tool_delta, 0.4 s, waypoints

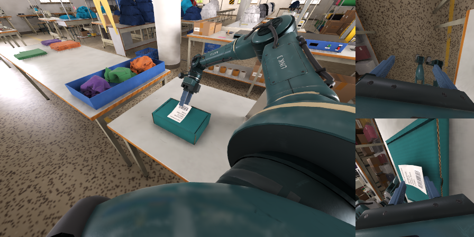R 31 374 477, -35 78 -52, 44 63 64, 47. L -465 180 69, 0 100 1, 82 0 58, 100. Base. Head -35 45. Camera 1287, 0 71 71, 100 0 0

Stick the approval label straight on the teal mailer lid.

R501498499460500500500 L500500500 E499500
